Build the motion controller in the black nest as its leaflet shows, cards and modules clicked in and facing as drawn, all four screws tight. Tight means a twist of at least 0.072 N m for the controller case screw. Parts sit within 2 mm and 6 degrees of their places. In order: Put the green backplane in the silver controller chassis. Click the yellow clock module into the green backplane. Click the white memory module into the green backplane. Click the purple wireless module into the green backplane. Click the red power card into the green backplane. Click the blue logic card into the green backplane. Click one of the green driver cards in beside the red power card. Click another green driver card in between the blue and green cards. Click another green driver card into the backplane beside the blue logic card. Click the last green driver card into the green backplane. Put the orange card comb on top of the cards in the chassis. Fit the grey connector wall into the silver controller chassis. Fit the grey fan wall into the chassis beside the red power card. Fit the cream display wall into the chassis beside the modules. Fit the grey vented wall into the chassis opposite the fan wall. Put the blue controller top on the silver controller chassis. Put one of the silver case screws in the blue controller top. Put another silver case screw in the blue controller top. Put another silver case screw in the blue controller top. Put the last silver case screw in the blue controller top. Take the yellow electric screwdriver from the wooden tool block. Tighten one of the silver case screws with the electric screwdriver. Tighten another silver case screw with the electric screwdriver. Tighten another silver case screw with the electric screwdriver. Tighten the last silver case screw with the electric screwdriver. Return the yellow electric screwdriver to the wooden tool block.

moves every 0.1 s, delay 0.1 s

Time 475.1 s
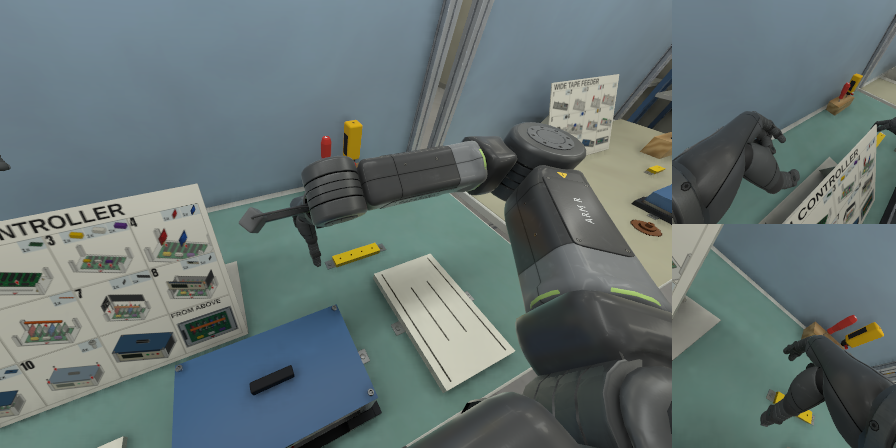C545 R488595335502600502461499592096t515490624i523603625m506602626r490540566l478539559e574548332 L378550322564577503505500400030t515485624i515422626m506456574r490460566l478462559e369541227

hold
Rt500499500
hold
hold
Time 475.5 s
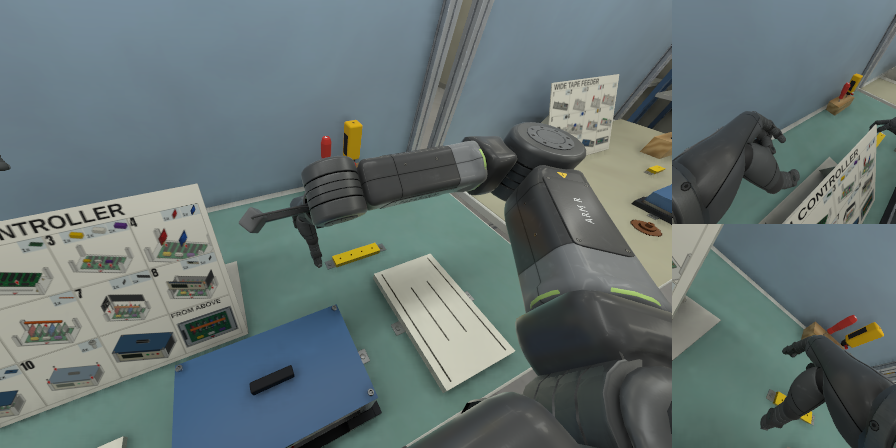C545 R488595335502600502461499592096t515488623i523601626m506606625r490540566l478539559e574548332 L378550322564577503505500400030t515485624i515422626m506456574r490460566l478462559e369541227

hold
R502490501t500504501i500498500m500496500
R503481505t500510502i500493500m500490500
R507474519t500511501i500492499m500488500
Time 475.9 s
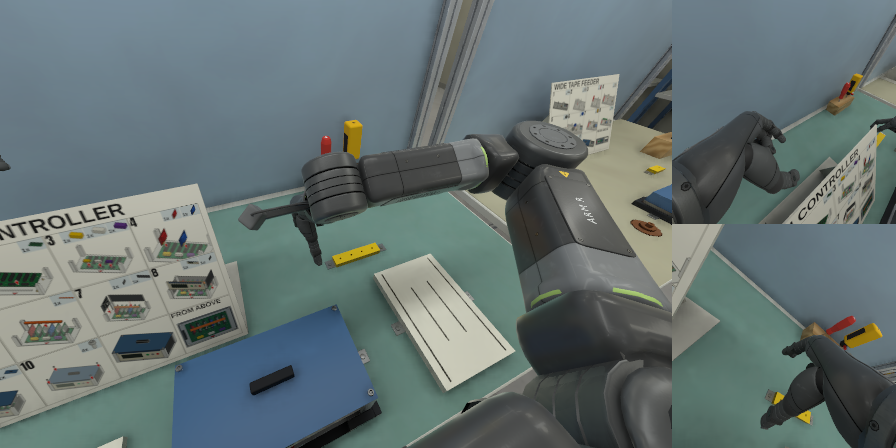C545 R489591336502600502461499592092t515492624i523597627m506601625r490540566l478539559e575546331 L378550322564577503505500400030t515485624i515422626m506456574r490460566l478462559e369541227

R512473534t500513500m500488500
R516474546t500510500i501493499m500488500
R517478551500500501500t500510500i501495500m500490500
R517481553t500505500i500495500m500495500e514496494
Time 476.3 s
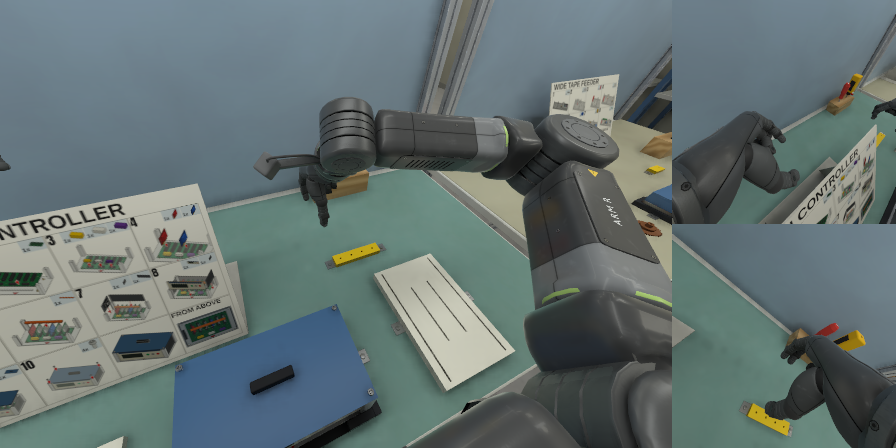C545 R494581353502600502461499592065t515507625i524588625m506586625r490540566l478539559e582544329 L378550322564577503505500400030t515485624i515422626m506456574r490460566l478462559e369541227

R517481553t500503500i500496500m500498500
R518481553t500503500m500498500r500500499
R518481553500500501500t500512499i500493500m500492499r500500497l501500498
R517482553t500501500i500498500m500499500r500499500l501500500
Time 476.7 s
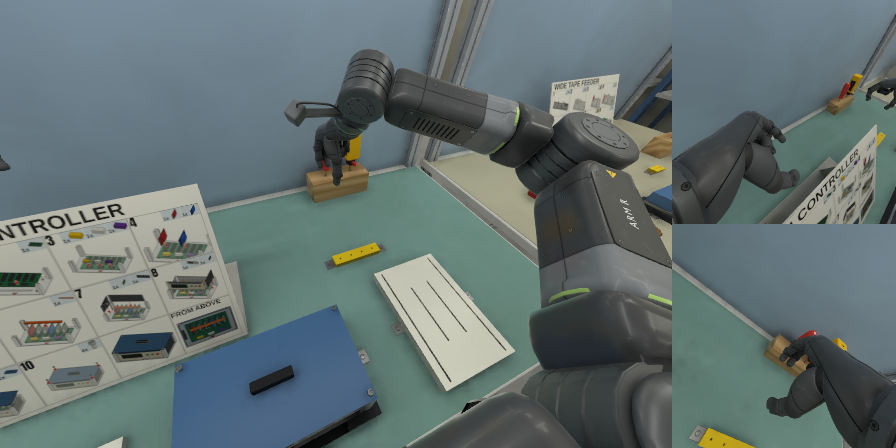C545 R501574375501600501461499592054t515513625i524583625m506581625r490540565l479539559e584543327 L378550322564577503505500400030t515485624i515422626m506456574r490460566l478462559e369541227

R517481553t500497500i500501500r500500501
R517481553
R517481553i500501500m500502500
R517482552e476490507
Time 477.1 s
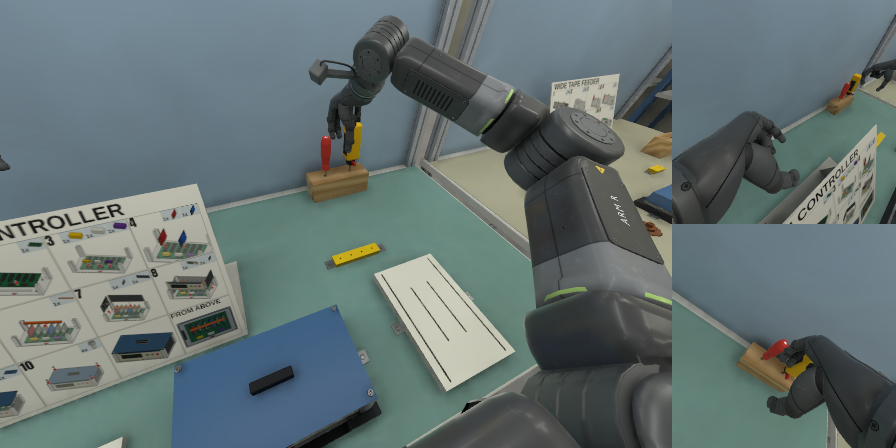C545 R507567397501600501461500592057t515511625i524583625m506583625r490540566l479539559e578541329 L378550322564577503505500400030t515485624i515422626m506456574r490460566l478462559e369541227

R517482552501500501500
R515487548
R513494543
R509504530
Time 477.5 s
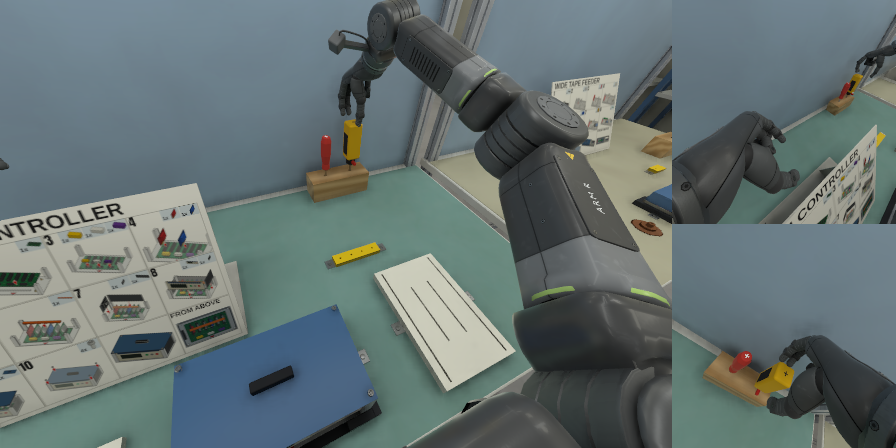C545 R514562418500600500461499592058t515510624i524583625m506583625r490540566l479539559e563538332 L378550322564577503505500400030t515485624i515422626m506456574r490460566l478462559e369541227

R505512515
R502512504
hold
R501500499
